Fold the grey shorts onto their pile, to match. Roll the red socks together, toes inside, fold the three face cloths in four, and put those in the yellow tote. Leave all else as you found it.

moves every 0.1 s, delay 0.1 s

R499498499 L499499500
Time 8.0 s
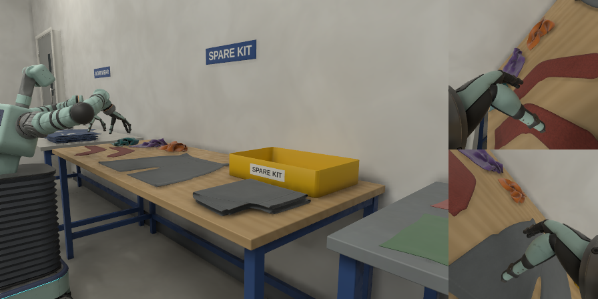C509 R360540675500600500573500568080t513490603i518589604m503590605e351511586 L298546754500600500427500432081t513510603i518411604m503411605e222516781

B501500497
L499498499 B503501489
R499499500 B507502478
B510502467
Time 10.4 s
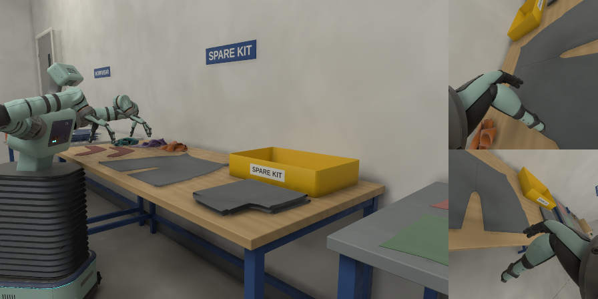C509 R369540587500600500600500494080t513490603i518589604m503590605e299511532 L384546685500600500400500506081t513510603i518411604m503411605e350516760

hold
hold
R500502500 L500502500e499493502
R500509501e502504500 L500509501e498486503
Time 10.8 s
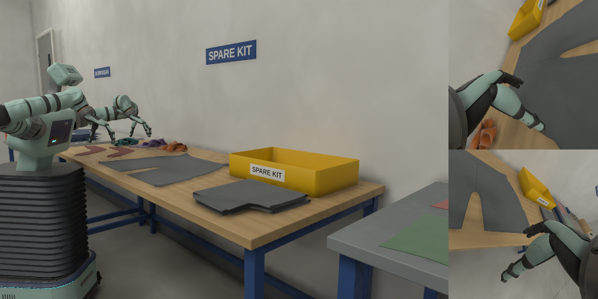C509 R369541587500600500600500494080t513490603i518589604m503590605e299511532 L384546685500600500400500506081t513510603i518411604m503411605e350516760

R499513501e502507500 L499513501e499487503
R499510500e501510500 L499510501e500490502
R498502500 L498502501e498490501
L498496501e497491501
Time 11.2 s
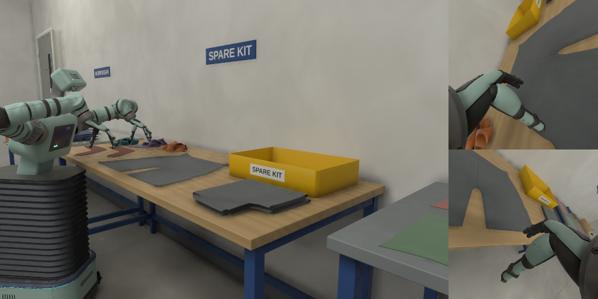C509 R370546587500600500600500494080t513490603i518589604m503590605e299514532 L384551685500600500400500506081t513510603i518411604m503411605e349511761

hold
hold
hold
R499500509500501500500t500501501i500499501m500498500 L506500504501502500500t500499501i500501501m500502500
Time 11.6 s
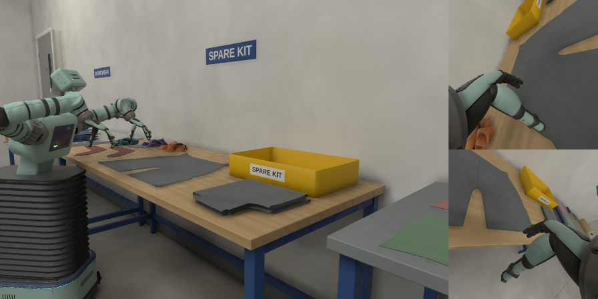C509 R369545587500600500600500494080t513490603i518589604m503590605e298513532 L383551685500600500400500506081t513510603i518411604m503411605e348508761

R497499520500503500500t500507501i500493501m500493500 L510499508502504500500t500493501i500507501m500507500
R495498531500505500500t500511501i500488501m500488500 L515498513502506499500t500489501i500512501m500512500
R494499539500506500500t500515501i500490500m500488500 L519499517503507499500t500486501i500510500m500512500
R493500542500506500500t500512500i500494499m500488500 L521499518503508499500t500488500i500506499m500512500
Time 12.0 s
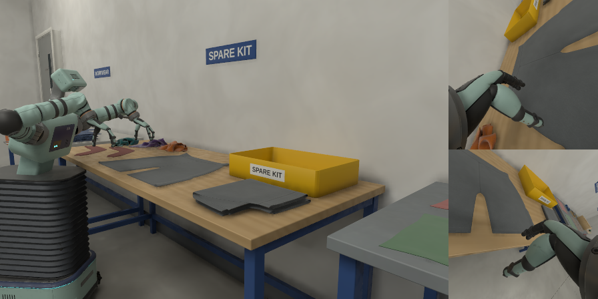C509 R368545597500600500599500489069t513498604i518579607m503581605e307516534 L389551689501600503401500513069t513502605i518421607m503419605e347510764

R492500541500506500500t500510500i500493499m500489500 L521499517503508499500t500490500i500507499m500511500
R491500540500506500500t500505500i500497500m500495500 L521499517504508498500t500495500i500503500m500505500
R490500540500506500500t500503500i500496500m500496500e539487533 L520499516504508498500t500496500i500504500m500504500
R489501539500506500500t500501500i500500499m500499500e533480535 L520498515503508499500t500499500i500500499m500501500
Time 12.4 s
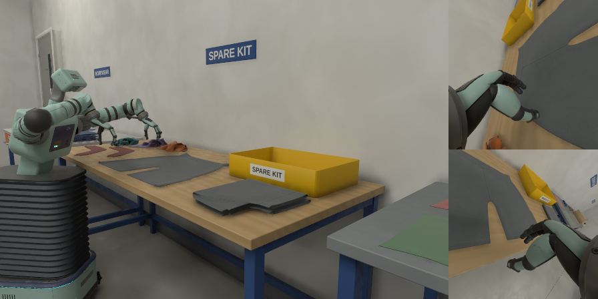C509 R365546615500600500598500479049t513509605i518572606m503570605e327516545 L399551697503600509403500525049t513491605i518428606m504430605e345514768

R488501538500506500500t500510499i500494499m500497499e528476538 L520498515503508499500t500490499i500506499m500504499
R487501537500506500500t500501500i500499500m500499500e525477540 L519499515504508498500t500499500i500501500m500501500
R487502536501506500500t500506499i500495500m500497499e521478541 L518499514504508498500t500494499i500505500m500503499
R486502535501507501500t500496500i500500501m500501500e518481543 L519499513503508498500t500504500i500500501m500499500
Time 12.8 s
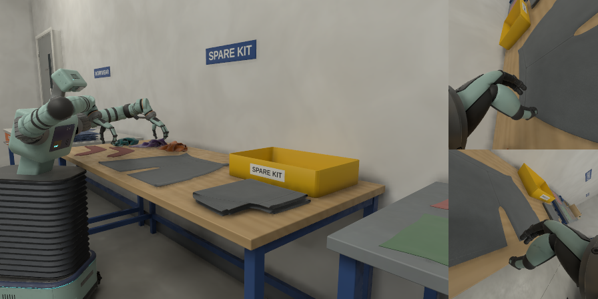C509 R360547632500600499595499470042t513514604i518569605m503568605e340505562 L408551704505599514407500537042t513486604i518431605m504433605e345517769

R485502534501507501500m500501500e515483543 L519500513503509498500
R483505533501508500500i500501500e511483546 L518501513504509498500i500499500
R482507532500509500500e509485546 L517504512504509497500
R483510532500509500500e507490548 L517507511504509496500
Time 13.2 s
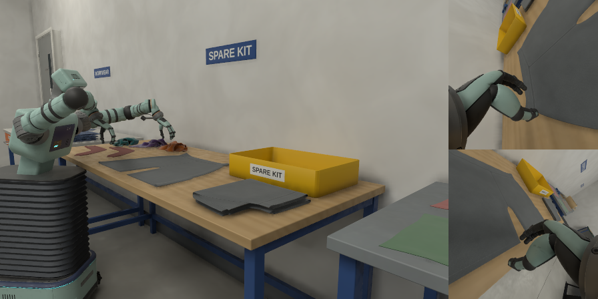C509 R353550647500600500591500458044t513511604i518568605m503568605e347496582 L417552710509598518413499549044t513489604i518432605m504432605e345519770

R483512532501509500500e506497547 L517509511504509496500
R481514531501509500500e505503547 L517513511504510497500
R480515531501509500500e502504547 L517514511504510497500
R480517530501509500500 L516514510504509496500
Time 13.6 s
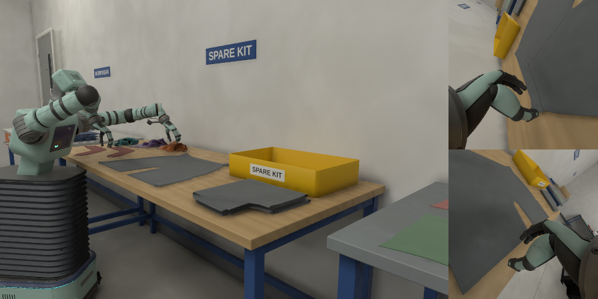C509 R346556661500600500584500446045t513511604i518568605m503568605e349493605 L425557715517596521421500561045t513489604i518432605m504432605e346524770

R480518528501509500500 L515515509504509496500
R483515522500507500500 L512513507503507497500
R487510515500505500500 L508509505502505498500
R492505507 L503504502
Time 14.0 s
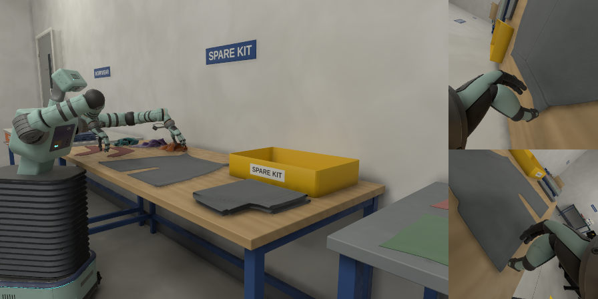C509 R339563672500600499577499437045t513511604i518568605m503568605e348497624 L431564719523594523428500570045t513489604i518432605m504432605e347529769

hold
R499498499501500500500
L499498499
hold
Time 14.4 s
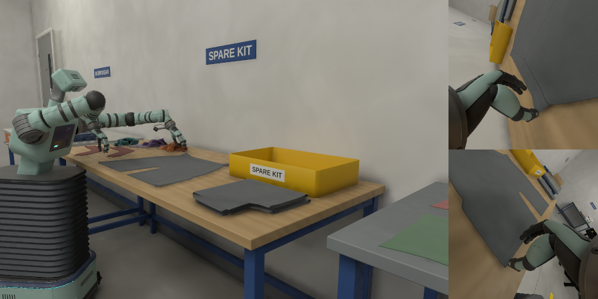C509 R337565674500600500576500435045t513511604i518568605m503568605e348499627 L433565720524594524430500571045t513489604i518432605m504432605e347530769

hold
L498497499
R499497499 L498496498
L498496498
hold
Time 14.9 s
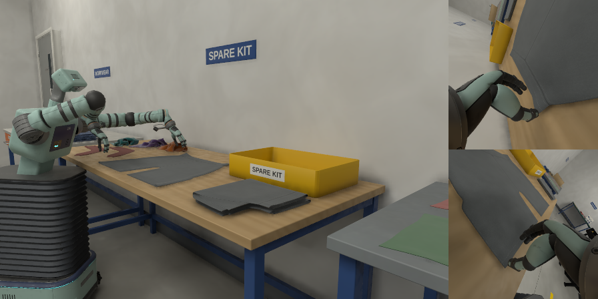C509 R337564674500600500576500435045t513511604i518568605m503568605e348499626 L433565720524594524430500571045t513489604i518432605m504432605e347530769

R499499499 L499498499
hold
Re504506498
Re507516497
Re509522497
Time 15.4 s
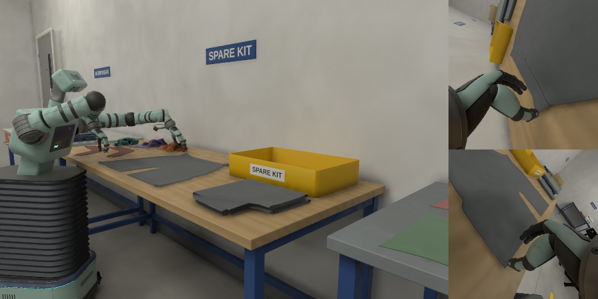C509 R337564674500600500576500435045t513511604i518568605m503568605e348499626 L432565720524594524430500571045t513489604i518432605m504432605e347530769

Re508521497
R497500500e506518499 L498499500
R497503501e502511503 L499502502499501501500
R497506503499499499500e500505505 L501505505497501501500
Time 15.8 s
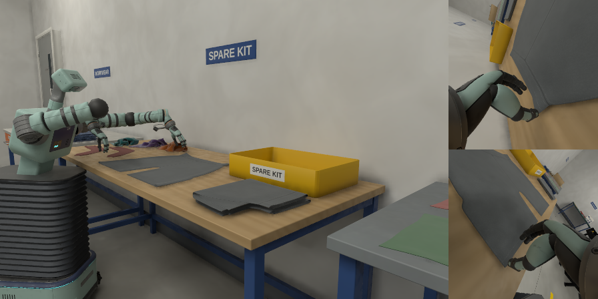C509 R337564674500600500576500435045t513511604i518568605m503568605e351508626 L432565720524594524430500571045t513489604i518432605m504432605e347530769

R496509504499498498500e498502508 L501508507495500502500
R495511505499497498500e497500509 L500510507494501502500
R495511504499497498500 L500511506494501502500
R497511503499498499500 L500511504494501502500
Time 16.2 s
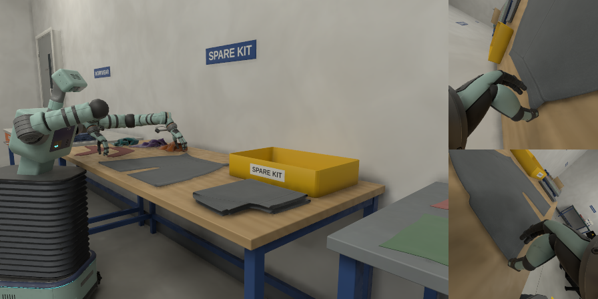C509 R335569676503600498578497437045t513511604i518568605m503568605e350508630 L433569723521596516431504572045t513489604i518432605m504432605e346532770

R498512501499499499500 L500511502495500502500
R498512500499499499500 L499511501497500501500
R499512499 L499511500
R499511499 L499509499
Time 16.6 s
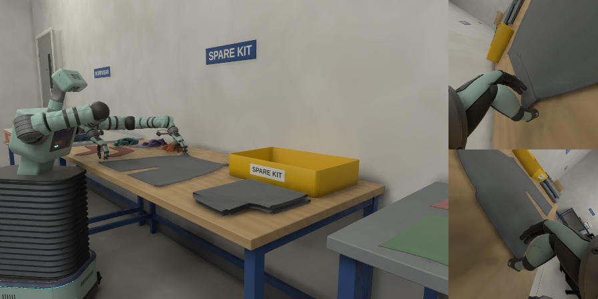C509 R335575677504600496579495439045t513511604i518568605m503568605e350511633 L433575724519598509431507572045t513489604i518432605m504432605e345536771

R499509499 L499507499
R499505499 L498504499
R499501499
hold
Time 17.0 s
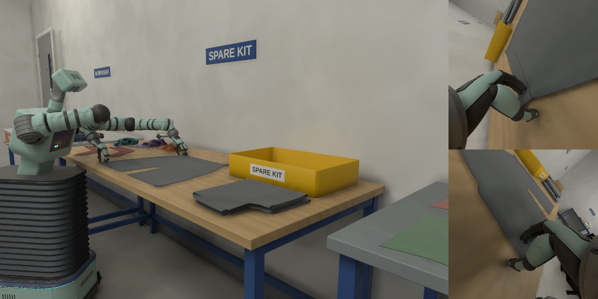C509 R335579677504600497579495439045t513511604i518568605m503568605e350514634 L434579724519598509431507572045t513489604i518432605m504432605e345538771

R499499499
hold
L499499499
R499500499 L499500499
R499501499
L499501499
R500502499 L499502499
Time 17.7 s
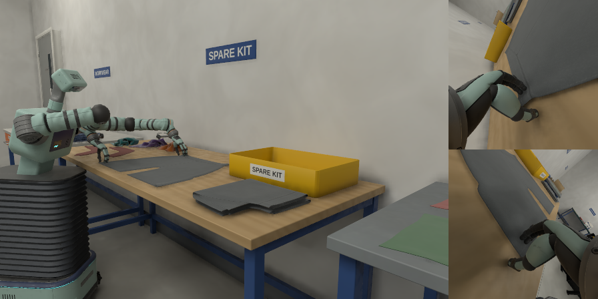C509 R335579677504600497579495439045t513511604i518568605m503568605e350515634 L433579724519598510431507572045t513489604i517432605m504432605e345538770

hold
Li501500500
Rt499499501 Lt501500501
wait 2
Rt500505500i500495500m500495500 L500502500t501495500i500505500m500504500
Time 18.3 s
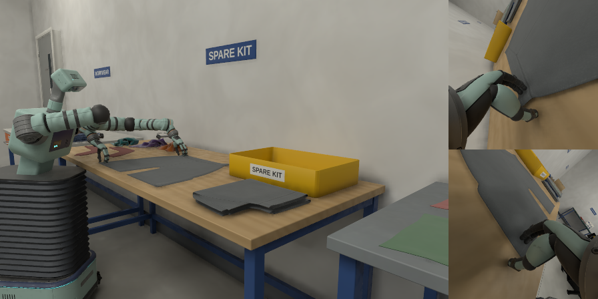C509 R335579677504600497579496439045t513511605i518568605m503568605e350515633 L433579724519598510431506572045t512489605i518432605m504432605e345538770

Rt500504500
Ri500495500 Lm500504501
R500502499t500505500i500495500m500496500 Lt500495500i500505500m500504501
R500502499i500495500m500496500 Lm500505500
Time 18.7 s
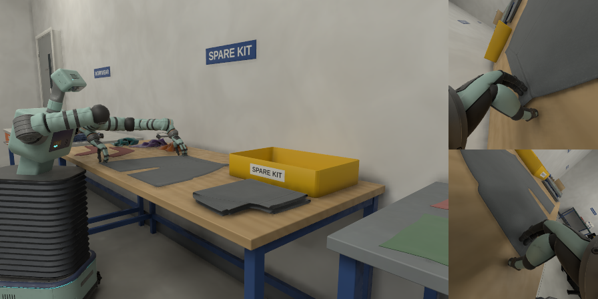C509 R335579677503600497579496439039t513512605i518564605m503564605e351515633 L433579724519598510431506572041t512488605i518435605m504436605e345538770

Ri500495500m500496500 Li500505500m500506500
Rt500505500i500495500m500496500 Lt501495500i500505500m500506500
Ri500495500m500496500 Lt501495500i500506500m500505500
Rt500506500i500495500m500496500 Lt501494500i500506500m500506500
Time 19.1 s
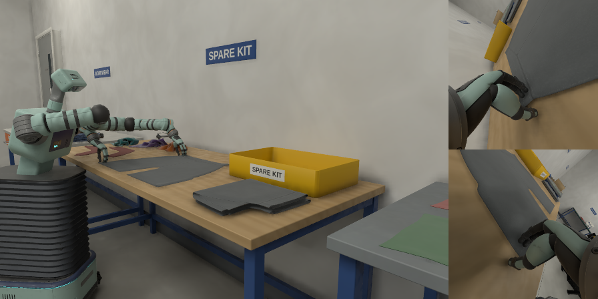C509 R335579677503600497579496439034t513512605i518558605m504559605e350515633 L433579724519598510431506572034t512488605i518439606m504443606e345538770

Rt500507500i500494500m500495500 Lt501494500i500507500m500506500
Ri500494499m500495500 Lt501493500i500507500m500506500
Rt500508499i500493499m500495500 Lt501493499i500508499m500506499
Rt500509499i500494500m500495500 Lt501493499i500503499m500506499
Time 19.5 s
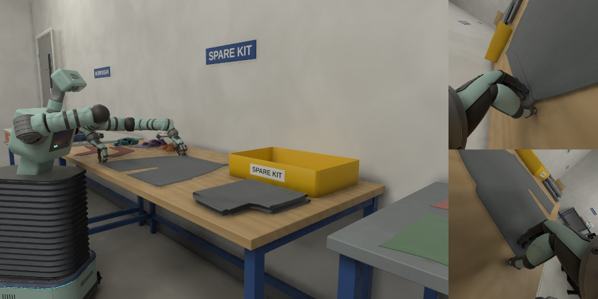C509 R335579677503600497579496439028t513513605i518552605m504554605e350515633 L434578724520598509431507572023t512482605i518443606m504449606e345538770

Ri500496500m500495500 Lt500494500m500506500
Rt500508500i500495500m500495500 Lm500505500
Rt500507500i500494500m500494500 Lt500496500m500505500
Rt500507500i500495500m500494500 Lt500494500i500501500m500506500
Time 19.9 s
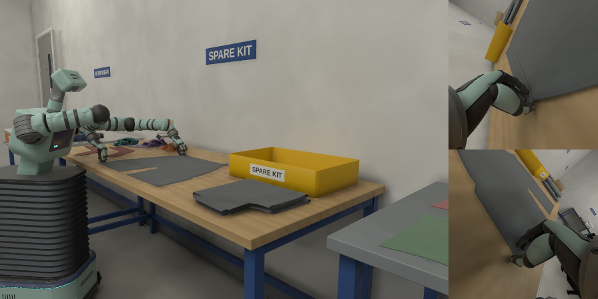C509 R335579677504600497579495439017t513519605i518547606m504550606e350515633 L434579724520598509431507572014t513476605i518444605m504455606e345538770

Rt500508500i500494499m500494500 Lt500494500m500506500
Rt500508499i500494498m500499499 Lt500494500
Rt500508500 Lt500492499
Rt500508499 Lt500491499
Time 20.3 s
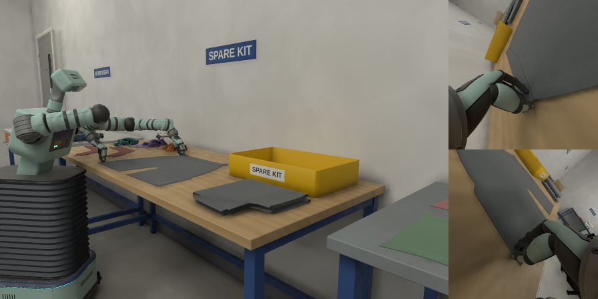C509 R335579677504600497579495439005t513525605i518539605m504546605e350515634 L433579724520598509431507572009t512473606i518444606m503460606e345538770

Rt500508499 Lt500491499
Rt500509499 Lt500494500
Lt500494500
Rt500508499 Lt500493499
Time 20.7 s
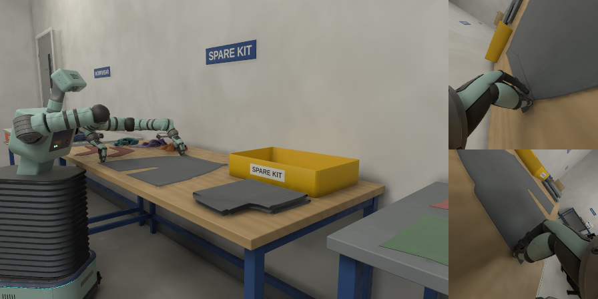C509 R335579677504600497579495439002t513528605i518538604m504547605e350515634 L433579724520598509431507572001t512466605i518444606m504461606e345538770

Rt500509499 Lt502484493i499510497m501506496
Rt500509499i500503501 Lt504467483i499522492m501511493
Rt500510499 Lt506458471i499530486m501516489
Rt501512496i499497499m500498499 Lt505463474
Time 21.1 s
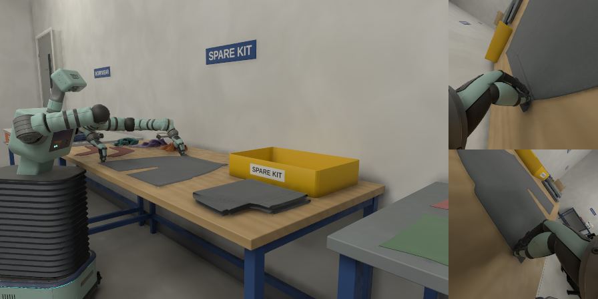C509 R335579677504600497579495439000t512532606i518541605m504547605e350515634 L433579724520598509431507572000t514453601i518449604m504466603e345538770

Rt503527487i498485493m500492497 Lt506473479i498524488m501508495
Rt506540476i497474485m501486494 Lt507478483i499519490
Rt508540472i496472482m501486493 Lt507478482
Rt509536475
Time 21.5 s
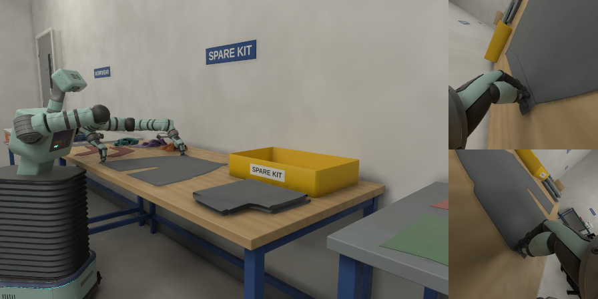C509 R335580676504600497579495439000t510545602i517537604m501543604e350515634 L434579724519598509431507572000t511445598i518455602m504470600e345538770

Rt508530477m503490494 Lm501505496
Rt508527479i497479485
Rt508527480
Rt508527480
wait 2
Ri497480486
hold
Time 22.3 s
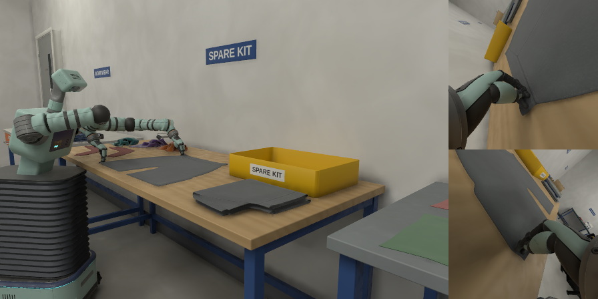C509 R335580677504600497579495439000t510552599i517535602m502540602e350515634 L434579724519598509431507572000t511445598i517455602m505470600e345538770

Rt508525481
hold
Rm501496498
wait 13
L499499500
R499498499
hold
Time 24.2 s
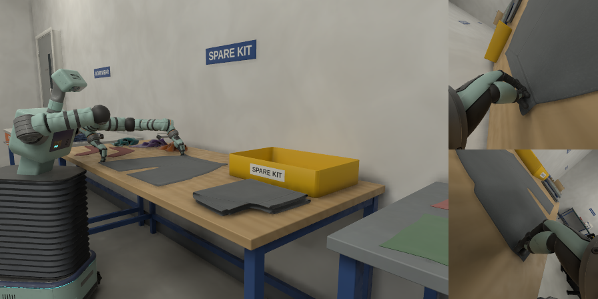C509 R335580677504600497579495439000t510553598i517535602m503536600e350515634 L434579724519598509431507572000t511445598i517455602m505470600e345538770

hold
hold
hold
hold
hold
hold
hold
hold
hold
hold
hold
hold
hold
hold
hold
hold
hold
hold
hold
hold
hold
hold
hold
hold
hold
Rt508523482
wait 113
Ri497480487
hold
Ri497479486
Ri496478484
hold
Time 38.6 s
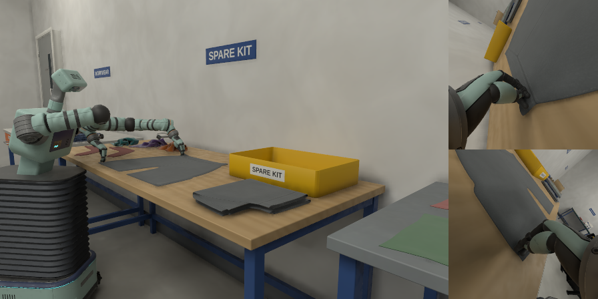C509 R335580676504600497579495439000t510554598i517536603m504536600e350515634 L434579724519598509431507572000t511445598i517455602m505470600e345538770

Ri497479485
Ri497481487
hold
hold
Ri497479486
Rt508523483i497479485
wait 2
Ri497480486
Rt508523482m501496498 Li499517491
hold
Lt507479483
L498498499
hold
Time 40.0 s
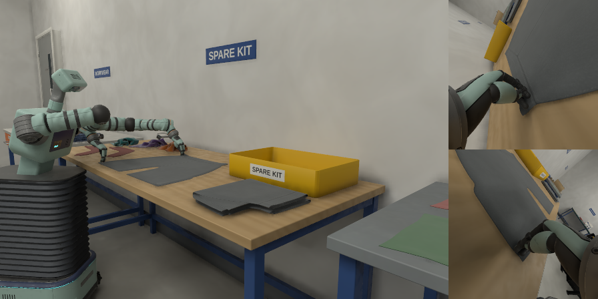C509 R335580676504600497579495439000t510554598i517534602m503536600e350515634 L434579724519598509431507572000t511444597i518456602m505471600e345538770

hold
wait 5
R499496499 L499496499
R500493499 L500493499
R500490499 L500489498
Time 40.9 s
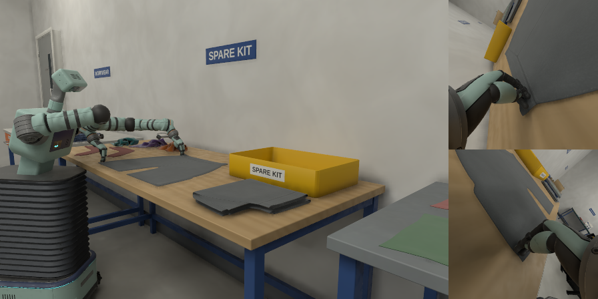C509 R335579676504600497579495439000t510554598i517534602m503536600e350515634 L433579724519598510431506572000t511443597i518458601m505471600e345538770

R500488498 L500487498
R500490498 L499488498
R500492499e499493498 L499491498t507482485
R499495499t503482507i501507503m500508505e499495499
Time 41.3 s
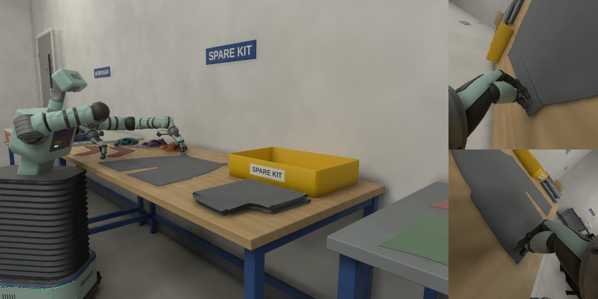C509 R335575676504600497579495439000t510555598i517534602m503536600e350511633 L434575724519598510431507572000t511443596i518458601m505471600e345536770

Rt502482506i501508504e500499499 L499497499t506486487i499512494m500500499
Rt502493501i500499500m499506503 Lt504493493i500507496m499498500
Rt501488503i500501500m499508504 Lt503499499i501503498m499495501
Rt500488505i501502500m499509504 Lt501506504i501498500m499494503
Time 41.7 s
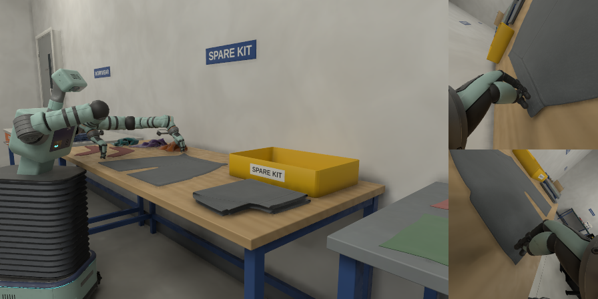C509 R335574676504600497579495439000t511550599i518540605m504535600e350510633 L434574723519598510431506572000t512442595i518458601m504470599e346536770

Rt500489506i501502500 Lt498513508i499493502m498492504
Rt499489506i502503499m498510504 Lt498517508i500491502m498491504
R500499498t499479508i503511501m497517506 L500498498t498525509i501487503m497486505
R501498497t497461508i504527502m497533507e501497496 Lt497541507i503476503m498471505
